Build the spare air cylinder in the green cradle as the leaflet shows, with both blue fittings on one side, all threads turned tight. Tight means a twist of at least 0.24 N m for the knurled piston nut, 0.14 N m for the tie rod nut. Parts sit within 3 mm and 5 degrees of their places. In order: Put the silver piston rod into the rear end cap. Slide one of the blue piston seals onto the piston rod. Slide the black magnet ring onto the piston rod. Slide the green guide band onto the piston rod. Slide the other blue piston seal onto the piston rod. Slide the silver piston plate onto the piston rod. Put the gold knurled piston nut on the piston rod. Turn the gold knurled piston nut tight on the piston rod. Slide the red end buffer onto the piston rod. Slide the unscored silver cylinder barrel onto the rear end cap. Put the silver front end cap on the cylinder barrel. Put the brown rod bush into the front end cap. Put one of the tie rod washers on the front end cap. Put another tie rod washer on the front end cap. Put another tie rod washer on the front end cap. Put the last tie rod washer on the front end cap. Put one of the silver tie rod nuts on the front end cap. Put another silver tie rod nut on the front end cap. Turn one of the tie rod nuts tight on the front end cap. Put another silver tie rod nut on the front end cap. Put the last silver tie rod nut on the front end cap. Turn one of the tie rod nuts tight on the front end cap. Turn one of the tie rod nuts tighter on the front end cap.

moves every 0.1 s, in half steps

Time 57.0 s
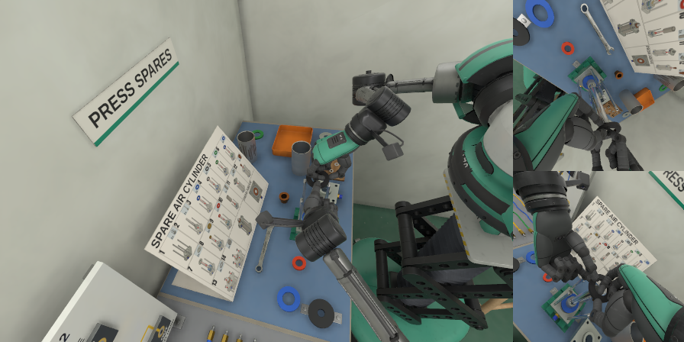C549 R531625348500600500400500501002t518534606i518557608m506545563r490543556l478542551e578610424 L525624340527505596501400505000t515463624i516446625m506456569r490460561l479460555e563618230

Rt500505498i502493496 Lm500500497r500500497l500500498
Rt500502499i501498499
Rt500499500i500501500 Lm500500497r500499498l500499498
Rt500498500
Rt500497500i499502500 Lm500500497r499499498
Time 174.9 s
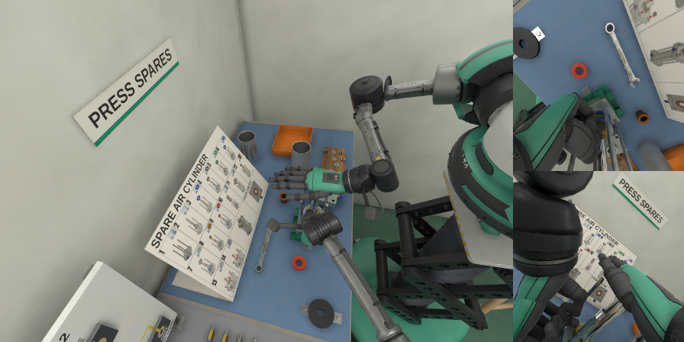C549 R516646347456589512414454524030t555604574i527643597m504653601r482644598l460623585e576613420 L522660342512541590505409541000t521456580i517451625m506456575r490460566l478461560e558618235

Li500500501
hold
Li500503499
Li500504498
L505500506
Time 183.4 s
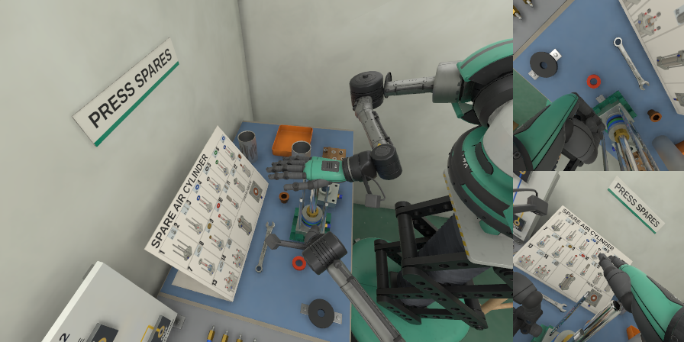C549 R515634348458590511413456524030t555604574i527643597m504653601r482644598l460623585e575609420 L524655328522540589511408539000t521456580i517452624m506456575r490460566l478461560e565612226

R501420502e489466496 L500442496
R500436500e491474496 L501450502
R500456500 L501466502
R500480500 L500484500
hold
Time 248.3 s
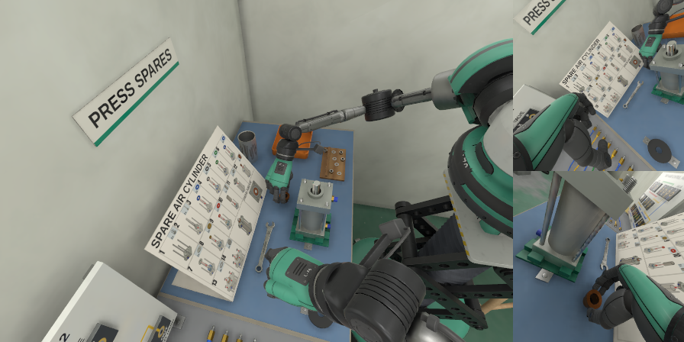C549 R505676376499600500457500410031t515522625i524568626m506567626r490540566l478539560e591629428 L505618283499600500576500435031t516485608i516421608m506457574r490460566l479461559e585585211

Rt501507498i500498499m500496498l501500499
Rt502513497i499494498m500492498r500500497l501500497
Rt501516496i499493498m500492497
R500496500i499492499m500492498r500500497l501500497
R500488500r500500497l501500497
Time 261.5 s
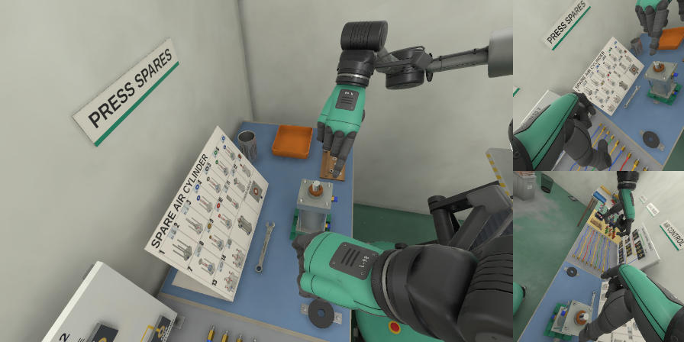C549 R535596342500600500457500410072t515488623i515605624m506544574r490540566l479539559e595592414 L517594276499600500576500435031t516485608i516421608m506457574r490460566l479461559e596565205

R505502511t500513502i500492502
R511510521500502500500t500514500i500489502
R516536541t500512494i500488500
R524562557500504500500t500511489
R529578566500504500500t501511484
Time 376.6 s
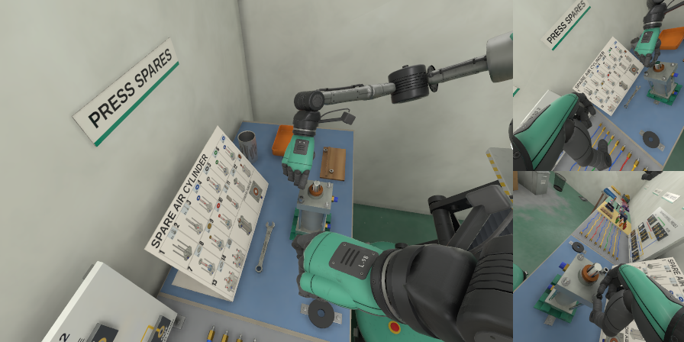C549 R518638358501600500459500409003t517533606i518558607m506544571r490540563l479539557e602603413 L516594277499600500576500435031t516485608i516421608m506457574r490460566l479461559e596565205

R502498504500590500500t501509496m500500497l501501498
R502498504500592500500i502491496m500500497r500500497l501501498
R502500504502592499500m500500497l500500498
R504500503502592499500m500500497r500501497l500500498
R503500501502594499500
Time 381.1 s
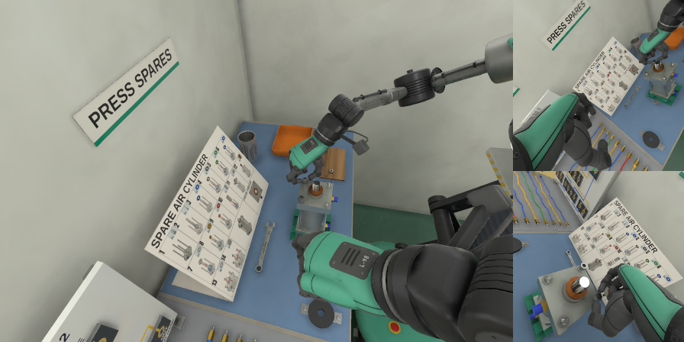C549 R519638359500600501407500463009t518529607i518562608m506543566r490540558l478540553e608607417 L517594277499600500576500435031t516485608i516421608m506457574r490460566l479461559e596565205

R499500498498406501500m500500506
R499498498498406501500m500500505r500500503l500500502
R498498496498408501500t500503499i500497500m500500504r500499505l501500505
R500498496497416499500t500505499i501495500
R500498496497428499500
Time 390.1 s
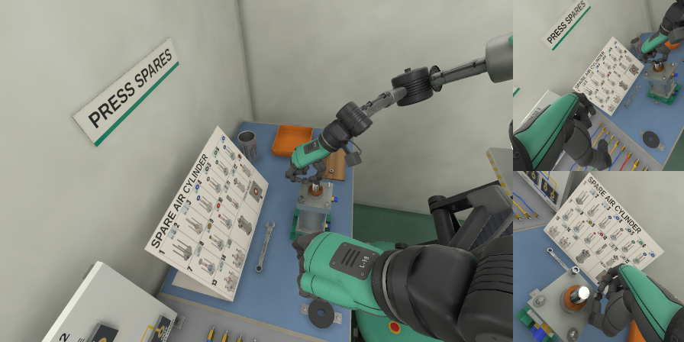C549 R519639359501600501400501496008t518530607i518563608m506543572r490540563l478539558e606606416 L517594276499600500576500435031t516485608i516421608m506457574r490460566l479461559e596565205

R497498499496408502500m500500502r500500502
R499500498498408501500l500500501
R499498498498408501500r500500501
R498498496498408501500r500500501
R498498496496408502500t500503500i501497500
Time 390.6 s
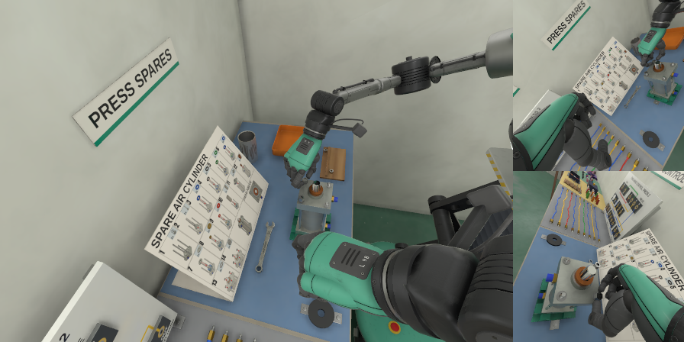C549 R519638359500600501431501427008t518530607i518563608m506543574r490540566l479539559e604600420 L517594276499600500576500435031t516485608i516421608m506457574r490460566l479461559e596565205

R500500496498414501500t500505500i501495500
R500500496498428501500i501495500
R501498497498458501500t500499499i500499499
R499498498500488500500t500502498i500498498m500500499r500500499
R500500500502514499500t500506496i500495497m500500497r500500497l500500498
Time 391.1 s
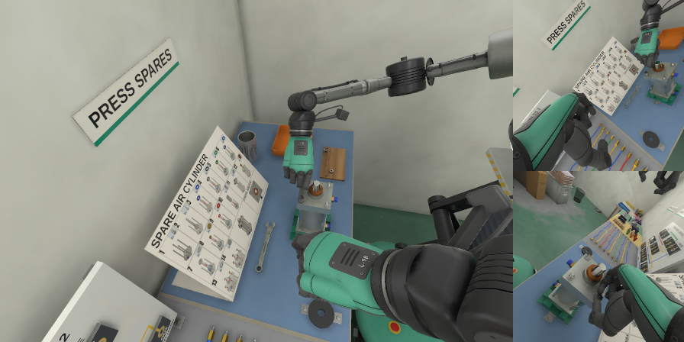C549 R519638358500600500484500401005t518532606i519559607m506543574r490540566l479539559e597596412 L516594277499600500576500435031t516485608i516421608m506457574r490460566l479461559e596565205

R501500502502536499500t501509495i501493496l501500497
R501500502500562500500t501505497i501496498m500500497r500500497
R502500504502582499500t501505498i501495498m500500497r500500497l501501497e538512546
R504500503502590499500t500506497i501494497m500500497r500500497
R504500503500592500500t500507496i501493496m500500497r500500497l500500498
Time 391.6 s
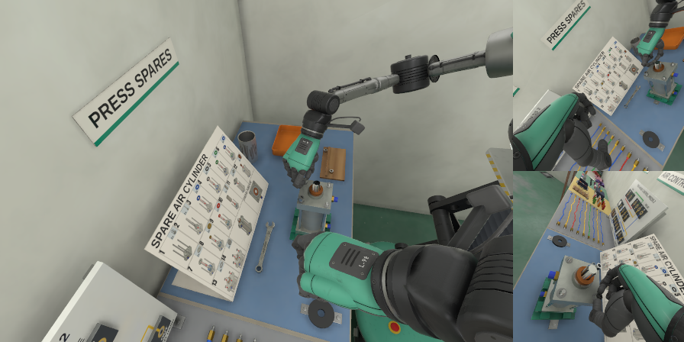C549 R519638359500600501431501428003t518534606i518559607m506543569r490540561l479540555e605600421 L517594276499600500576500435031t516485608i516421608m506457574r490460566l479461559e596565205

R504500503500592500500m500500497r500500497l500500498
R504500503502592499500t500506497m500500497l500500498
R503500501502592499500m500500497r500501498l500501498
R503500501502592499500
R504500503500586500500t501508497i502491496m500501498l500501499
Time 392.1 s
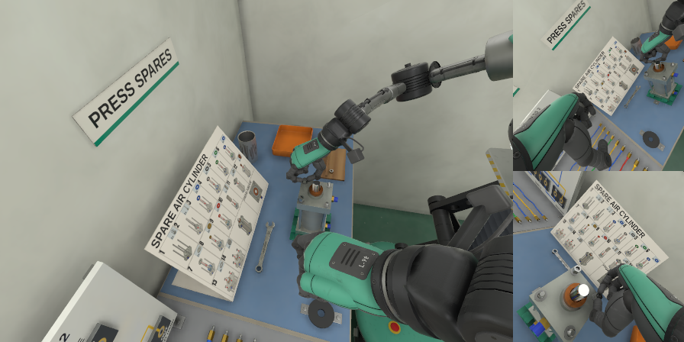C549 R519638359500600500400500505002t518534605i518559607m506543564r491540558l479540552e605605417 L517594276499600500576500435031t516485608i516421608m506457574r490460566l479461559e595565205

R504500503502572499500t500506498i501493497m500501499
R503498501502544499500t500502499i500498499m500500501
R501500502502512499500t500499500i500501500l500499500
R501500502502484499500t500498500i500502500
R499500503500464500500t500498500i500502500e510488529
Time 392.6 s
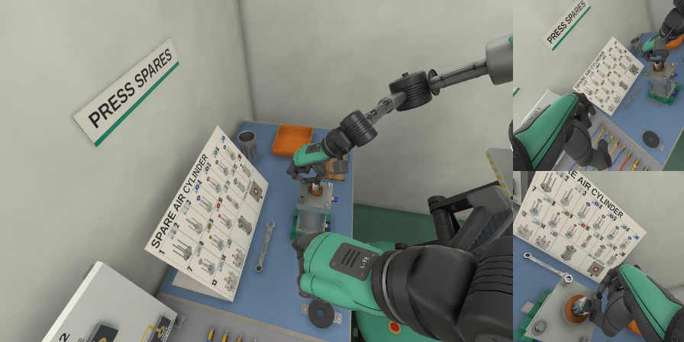C549 R520638359500600500406500533004t518533606i518560607m506544565r491541557l478540552e603607411 L517594276499600500576500435031t516485608i516421608m506457574r490460566l479461559e595565205

R498498501500440500500t500498500i500502500
R497498499500418500500m500500502r500500502l501500502
R499500498498408501500i500502500m500499505r500499504
R499498498498408501500i499501500m500500506l500499505
R499498498498408501500m500500506r499500505l500499503
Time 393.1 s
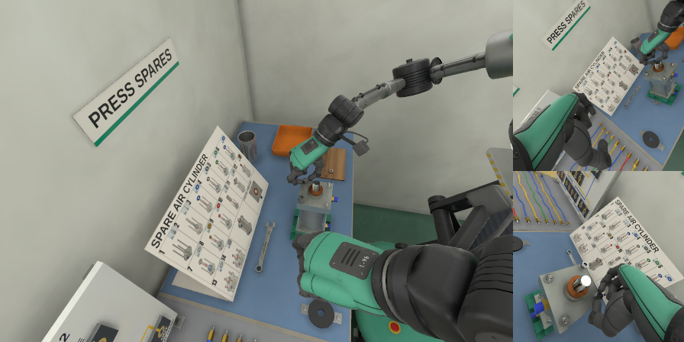C549 R519639359501600501407501462007t518531606i518563607m506543569r491540561l479540555e607602421 L517594277499600500576500435031t516485608i516421608m506457574r490460566l479461559e596565205

R496498497496408502500
R496498497496408502500r500501503l500500502
R498498496498408501500t499502500i500498500m500500502r500500503l500500503
R500500496498416501500t499505501i500496501r500500502
R501498497498428501500i501496500
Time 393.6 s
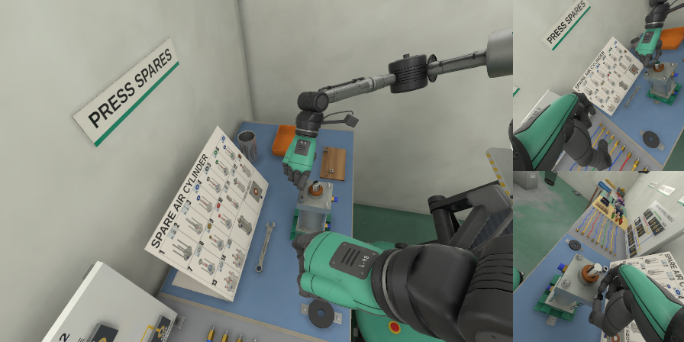C549 R519639358500600500466501406005t517533606i518561608m506543574r490540566l478539559e600597416 L517594276499600500576500435031t516485608i516421608m506457574r490460566l479461559e596565205

R499498498498456501500t500499500i501495500
R499500498500488500500t500501498i500498499
R500500500500516500500t500506496i500496497m500500498r500500497l501501498
R499500503502536499500t501510495i501494496m500500497
R499498503502560499500m500500497r500500497l501501497
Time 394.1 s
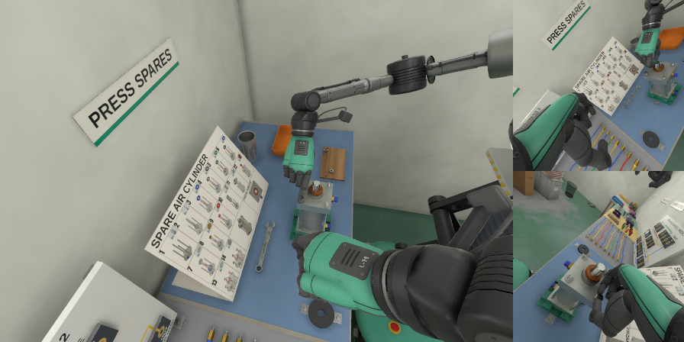C549 R519639358500600500472500404003t518533606i518559607m506543572r490540564l479540558e599597415 L517594276499600500576500435031t516485608i516421608m506457574r490460566l479461559e596565205

R499498503502582499500t501510495i502492496m500500497r500500497
R502498504500590500500t501509496i501493497m500500497r500500497l500500498
R503498501500592500500t501509496i501492496m500500497r500500497l500500498
R503498501500592500500m500500497r500500497l500500498
R502498504500592500500m500500497l500501498
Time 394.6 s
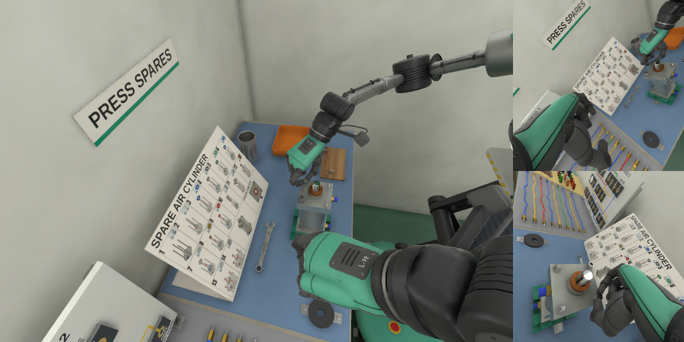C549 R519639359500600500411500455002t517534606i518558608m506543568r490540560l479540554e607600422 L517594276499600500576500435031t516485608i516421608m506457574r490460566l479461559e596565205

R502498504501592497500m500500497r500501497l500501498e490514476
R504498503501592497500
R503500501502586499500m500501498l500501498
R503500501500572500500t501507497i501494497r500501499
R501498502500542500500t500502499i500498499m500500501r500500501l500500501
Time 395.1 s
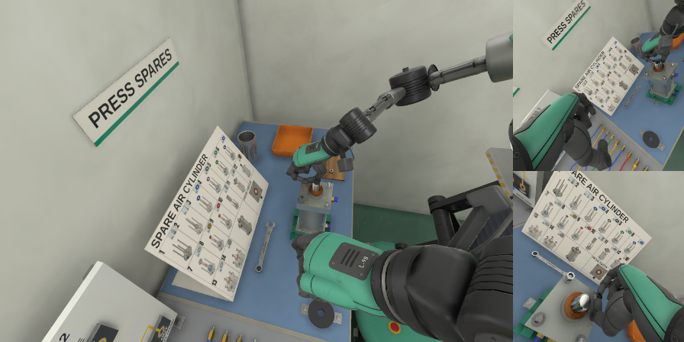C549 R519638359499600500405500532002t518535606i518558608m506544564r490541557l478542551e603605412 L516594276499600500576500435031t516485608i516421608m506457574r490460566l479461559e596565205

R501500502502512499500t500499500i500501500
R501500502502486499500t500499500
R499498503500464500500t500498500i500502500
R498498501499438498500t500497500i500503500e517482543
R499500498500418500500
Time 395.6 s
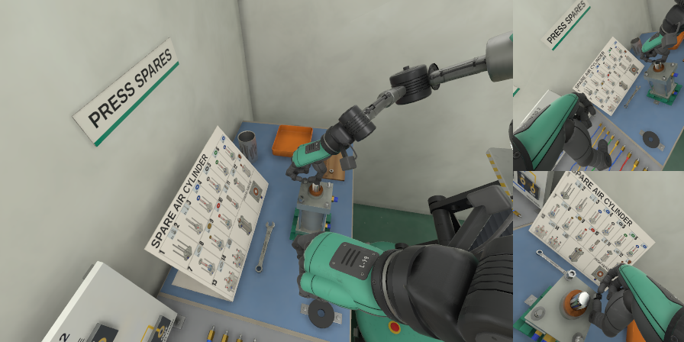C549 R519638359500600501401500512006t518532607i518561608m506543565r490541558l478541553e604603416 L517594276499600500576500435031t516485608i516421608m506457574r490460566l479461559e596565205

R499500498498410501500
R499500498498408501500i500501500m500500504r500500502l501498502
R497498499498406501500m500500506r500498503l501499503
R499498498498406501500m500500506r500499506l500500503
R498498496496408502500m500500504l500500503
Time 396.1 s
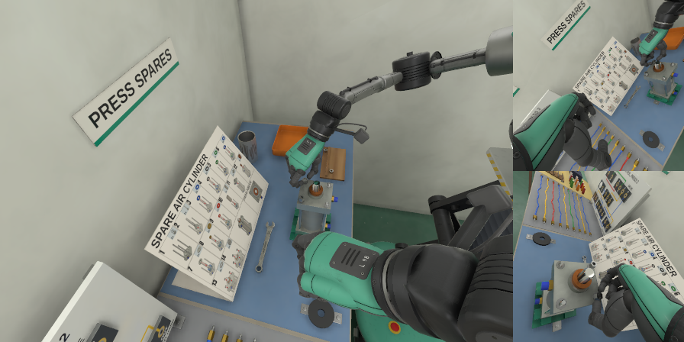C549 R519639359500600502426501433008t518530607i518563608m506543571r490539562l479540556e605598422 L517594277499600500576500435031t516485608i516421608m506457574r490460566l479461559e596565205

R498498496496410500500t500503500i500497500m500500503r500501504l500499504
R500500496497416499500t500505500i500495500
R500498496498426501500i500495500
R501498497498456501500t500499500i500500499
Rt500502498i500498498l501500499
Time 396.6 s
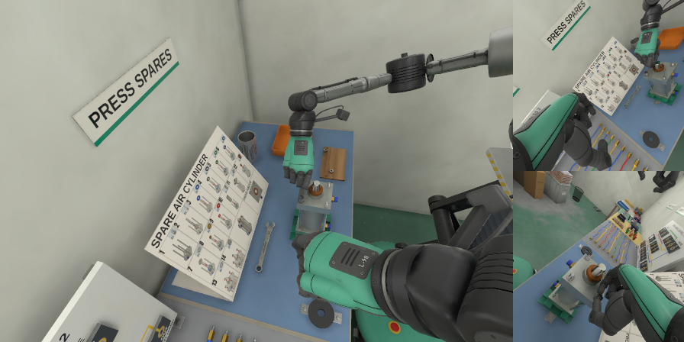C549 R519638358500600500484500401004t518532607i518559608m507543574r490540566l478539559e597594413 L516594277499600500576500435031t516485608i516421608m506457574r490460566l479461559e596565205

R500500500500498500500t500506496i501495497m500500497r500500497l501500497
Rt501509495i502493496
Rm500500497r500500497l500500497
R500500500501504502500t501509496i501492496m500500497r500500497l500500498
R500500500503518501500m500500497l500500498
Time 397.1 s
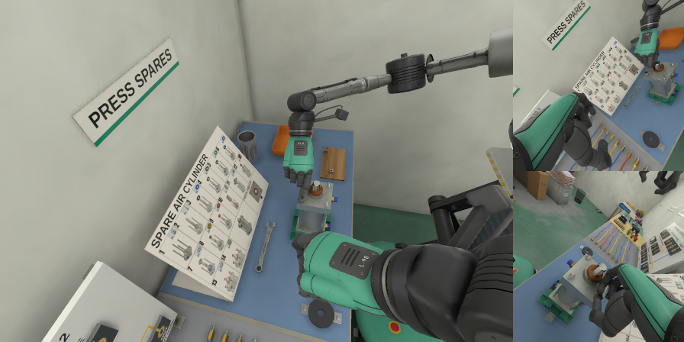C549 R519638358500600500484499401002t518534606i519558606m507543570r491540562l479539556e597595413 L516594277499600500576500435031t516485608i516421608m506457574r490460566l479461559e596565205

R500498500502536499500i501492497m500500497r499500497l501501498
R501500502502560499500m500500497r499500497l501501498
R502500504502582499500
R502500504499590498500t500509496i501492496m500500497r500501498l500500498
R502500504499592498500
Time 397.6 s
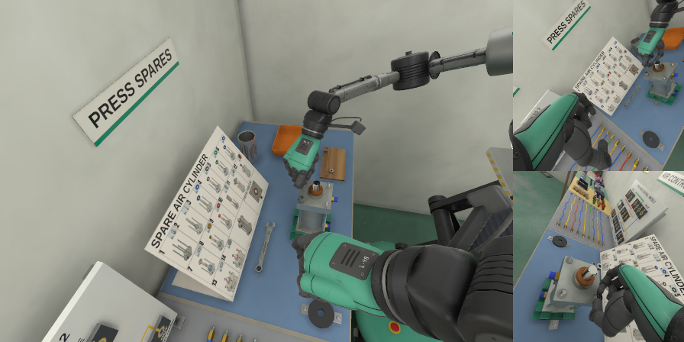C549 R519638358500600500431500427002t519534606i519558607m507543565r490540558l479540553e604597422 L517594276499600500576500435031t516485608i516421608m506457574r490460566l479461559e596565205

R502500504500592500500
R502500504502592499500m500501499r500501499l500501499e501510493
R502500504502592499500
R503500505502592499500
R503500505499586498500i502491495m500501499r500501499
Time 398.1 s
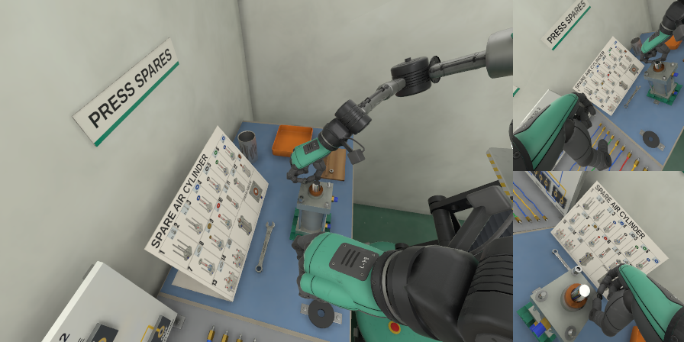C549 R519638359500600500400500505002t519535606i518558608m507544563r490542557l478541551e604601418 L516594276499600500576500435031t516485608i516421608m506457574r490460566l479461559e596565205

R504500503499574498500t499506497i501493496
R504500503502542499500t499502499i500498499
R502500504502510499500t500499500i500501500m500499501r500499501
R502500504500484500500t500498500i500501500
R501500502498464501500t500498500i500502500e511490530
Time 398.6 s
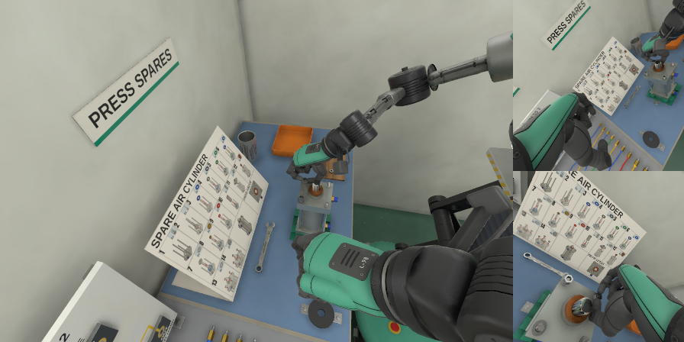C549 R520638359500600501406500533004t519533606i518559608m507544563r490541557l478541551e602603413 L516594276499600500576500435031t516485608i516421608m506457574r490460566l479461559e596565205

R500500500498438501500t500497501i500503500
R497500499500418500500t500498500
R496498497500410500500
R498496496498408501500i500501500m500500501r500500501l500500501
R498498496496406502500t499500500m500499505r500499502l500499503
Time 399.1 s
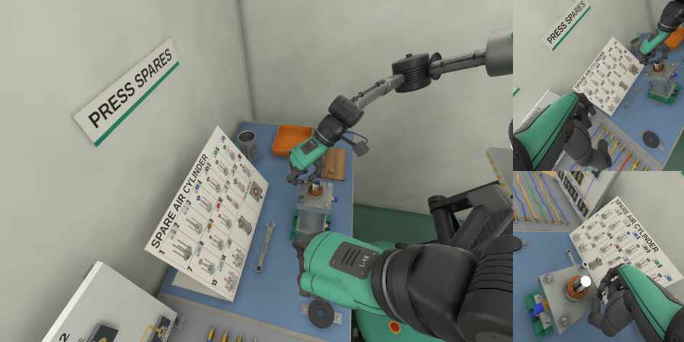C549 R519639359501600501407501463008t519531606i518562608m507544564r490541557l478541551e606599423 L517594277499600500576500435031t516485608i516421608m506457574r490460566l479461559e596565205

R498498496496406502500m500499507r500499506
R496496497498408501500m500500506l501498505
R498498496498408501500t499503500i500497500m500501506r500500506l501499506
R500498496496416502500t499505500i500495500
R501498497496428502500i500495500
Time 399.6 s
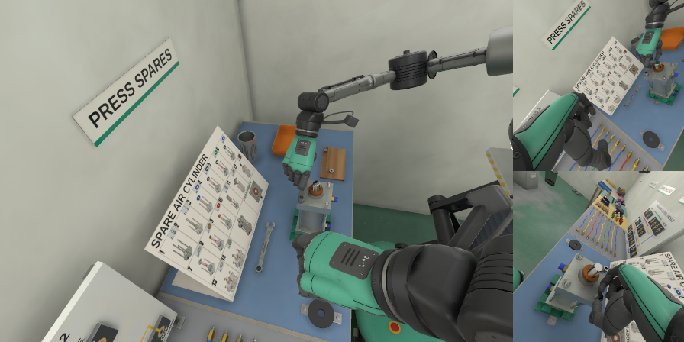C549 R519639358500600500466500406005t518532607i518560608m507544573r491540565l479539559e599595418 L516594276499600500576500435031t516485608i516421608m506457574r490460566l479461559e596565205

R499498498498456501500t500499500i500500499l500500501
R499500498500488500500t500503498i500498498m500500499r500500499l500500499
R499498498502516499500t501507496i501495497m500500497r500500497l500500497
R500498500502536499500t501506497
R501500502502560499500t501505497i501497498m500500497r500500497l501500497
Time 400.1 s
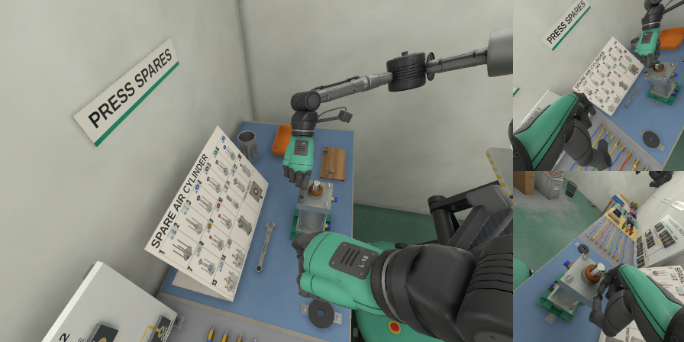C549 R519638358500600500472500404003t518533606i518559607m507544572r491540563l479539557e598595416 L516594277499600500576500435031t516485608i516421608m506457574r490460566l479461559e596565205

R501500502502582499500t500503498i501497498m500500497r500500497e537504547
R502498504500590500500m500500497l501501498
R502498504500592500500t500504498m500500497r499500497l500500498
R501500502500592500500i501495498m500500497l500500498
R501500502500592500500t500505498i501494497m500500497r500501497l500500498
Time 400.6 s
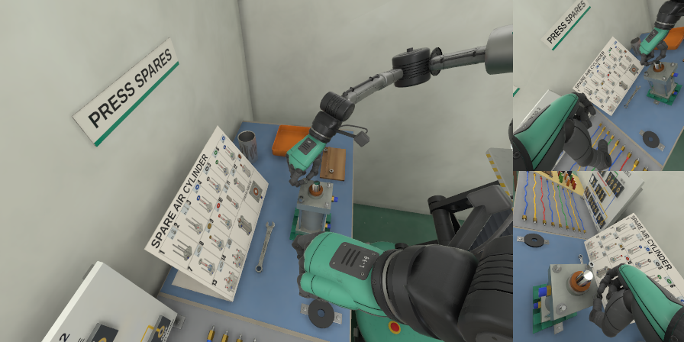C549 R519638359500600500411500455003t518534606i519559607m507544567r490540559l479540554e606596424 L517594276499600500576500435031t516485608i516421608m506457574r490460566l479461559e596565205

R504500503499592498500t500506497i501493496m500500497l500501498
R504500503501592497500t501507497i501492496m500500497r500501498
R504500503502586499500t500506497m500501498r499501499l500501499
R503500501502574499500t500506498i501493497e474508453
R503500501501544497500t500502499i500498499m500500501r501500500
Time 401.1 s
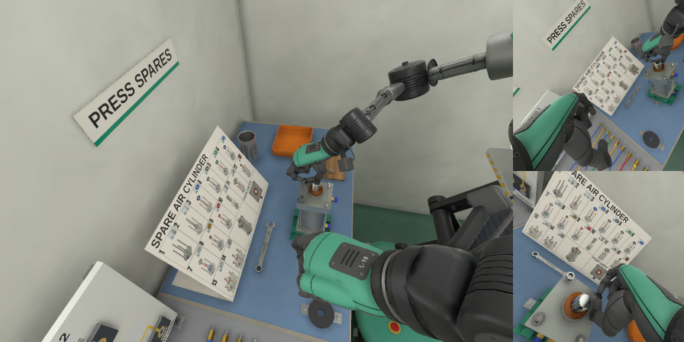C549 R519638359499600500405499532003t518534605i519559607m507545563r490541557l478541552e601601414 L516594276499600500576500435031t516485608i516421608m506457574r490460566l479461559e596565205

R501500502501512497500t500499500i500501500r501499501l500499501
R501500502502484499500t500498500i500502500
R501500502500464500500t500498500i500503500
R500500500500440500500t500498500
R497500499498418501500m500499502r500500501l501500501
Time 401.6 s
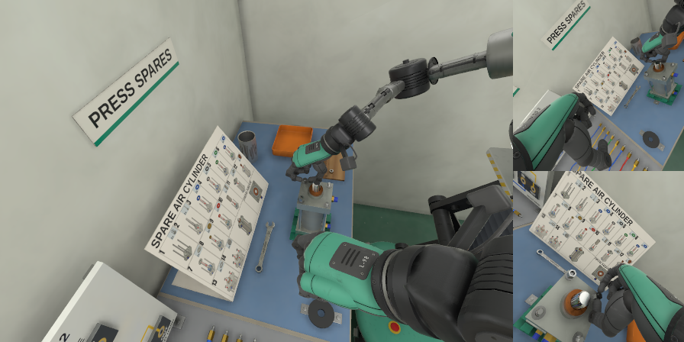C549 R520639359500600501401500513006t518532606i519562608m507544564r491540558l478540552e603600418 L517594277499600500576500435031t516485608i516421608m506457574r490460566l479461559e596565205

R497498499498408501500i499501500m500499505r499499502l501499502
R499498498498408501500t499499501m500499507r499501505l501499505
R499498498498408501500m500500506r499500504
R498498496498408501500i500501500m499500505r500499503l500500503
R496496497496408502500r500500502l500500502
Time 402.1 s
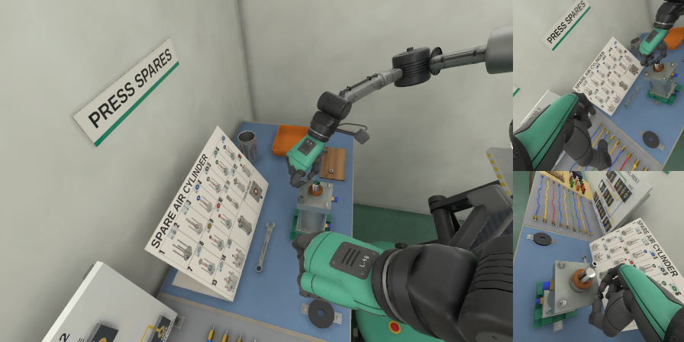C549 R519639359501600501426501433008t517531606i518563608m507543572r490540563l479539557e604595424 L517594277499600500576500435031t516485608i516421608m506457574r490460566l479461559e596565205

R498498496496410502500t500503500i500497500r500500503l500500502
R499498498498416501500t500505500i500495500
R499498498498426501500
R501500497498456501500t500498500i501495500
R501500497500488500500t500502498i501497498
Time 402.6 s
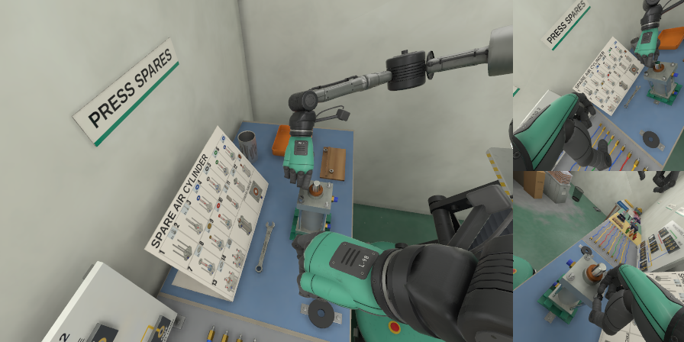C549 R519638358500600500484500401004t518532607i518559608m506543574r490540566l479539559e596593415 L517594276499600500576500435031t516485608i516421608m506457574r490460566l479461559e596565205

R500500500502516499500t500506496i501495496m500500497r500500497l500500498
R498500501502536499500t501510495i501494495l501500497
R499498503500560500500m501500497r500500497e530502543
R499498503500582500500t500508497i501493498m501500497r500500497l501501497
R502498504502590499500t500507497i501494498m500500497r500500497
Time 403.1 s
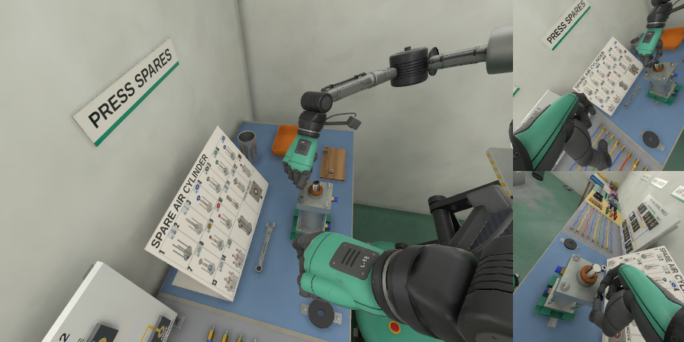C549 R519639358500600500444500417003t518533606i518559607m507543570r490540562l479539556e602594422 L517594276499600500576500435031t516485608i516421608m506457574r490460566l479461559e596565205

R502498504502592499500t500508497i501493497m500500497r500500497l500500498
R502500504500592500500t501508496i502491495m500500497r500501497l500500498
R502500504500592500500m500500497l500500498
R502500504499592498500t501508496m500500497r500501498l500501498
R502500504499592498500m500501498r500501498l500501498
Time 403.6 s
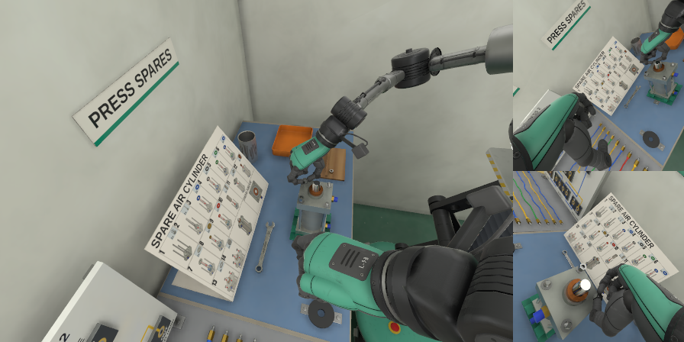C549 R519638359500600500401500487002t518534606i519559608m507543565r490541558l479540553e604597423 L516594276499600500576500435031t516485608i516421608m506457574r490460566l479461559e596565205

R502500504502586499500m500501498
R504500503502574499500t501506497i501493496m500501499
R504500503502544499500t500502499i500498499m500499500r500500501l500500501
Rt500499500i500501500m500499501e492496493
R501500502499500498500t500498500i500502500
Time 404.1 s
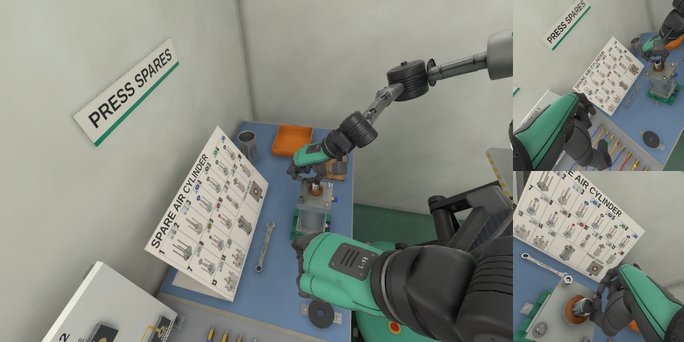C549 R520638359500600501408499539003t518534606i519559608m507543564r490541557l478541552e600600414 L516594276499600500576500435031t516485608i516421608m506457574r490460566l479461559e596565205

Rt500497500i500503500
Rt500497500i500503500
Rm500500502r500499501l500499501
R500500500500496500500i499501500m500500506r500499504l501499504
R500500500501482502500m500500506
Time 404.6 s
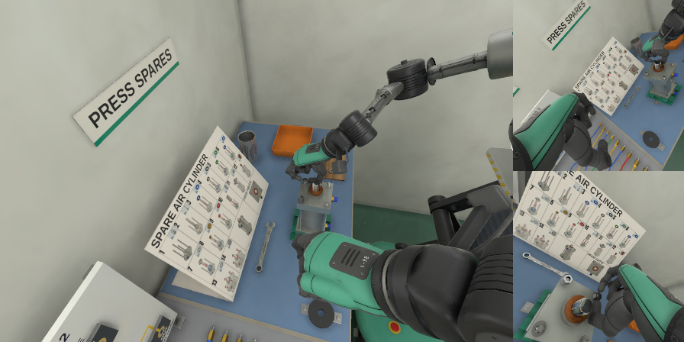C549 R520638359500600500407500537008t518530606i519563608m507543567r491540559l478540554e600599414 L517594276499600500576500435031t516485608i516421608m506457574r490460566l479461559e596565205

R498500501501464502500m500500506l500500503
R498500501498440501500m500501504r500500502l500500503
R498498501498420501500m500501503r500500502l500500502
R499498498498410501500l500500502e519476542
R498498496498408501500r500500502
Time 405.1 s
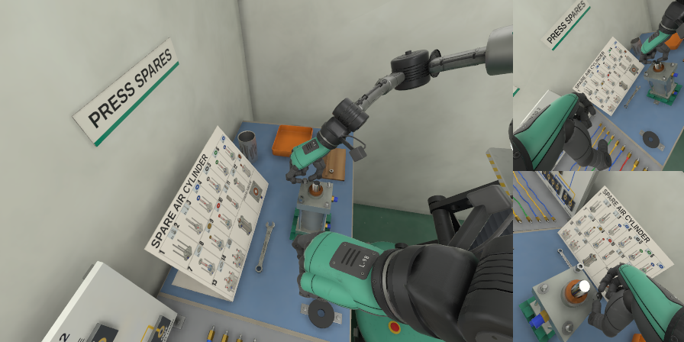C549 R519639359500600501402501478008t518530606i518563608m507544573r491540563l478540558e604596423 L517594277499600500576500435031t516485608i516421608m506457574r490460566l479461559e596565205

R496498497498408501500r500500502
R497498499498408501500l501499501
R499498498498408501500r500500501
R498498496496408502500
R500498496496416502500
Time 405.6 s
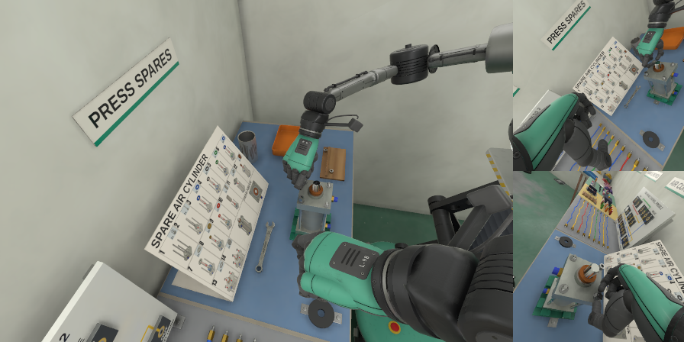C549 R519639359500600501453501412008t518530606i518563608m507544574r491540565l479539560e601593421 L517594277499600500576500435031t516485608i516421608m506457574r490460566l479461559e596565205

R500500496498428501500t500503500i500497500
R501498497500456500500t499505500i500495500
R500498500
Rt500499500i501495500
R502500499501504502500i500495500
